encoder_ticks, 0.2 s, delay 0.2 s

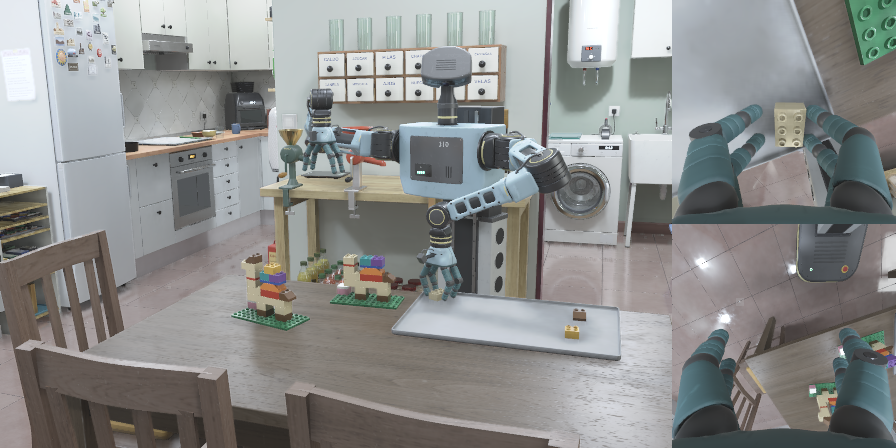R joints 97 88 -61 133 117 -116 -39, 292 -319 334, 0 0 -100, 0 100 0, 112, tips 19 -66 131, 19 66 131, -19 66 131, -19 -66 131. L joints 88 52 -118 124 -109 67 -21, 351 176 24, 0 0 -100, -12 -99 0, 44, tips 19 30 131, 19 -30 131, -19 -30 131, -19 30 131. Torso joints 655. Camera 1879 1183 609, -72 -66 -21, -67 74 -2
3153,3055,1359,3559,3378,730,1600,112,19,-66,131,19,66,131,-19,66,131,-19,-66,131,3050,2642,705,3461,808,2806,1812,44,19,30,131,19,-30,131,-19,-30,131,-19,30,131,655

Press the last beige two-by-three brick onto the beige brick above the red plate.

3153,3054,1359,3559,3377,730,1600,112,19,-66,131,19,66,131,-19,66,131,-19,-66,131,3050,2642,704,3461,806,2805,1812,23,19,18,131,19,-18,131,-19,-18,131,-19,18,131,655
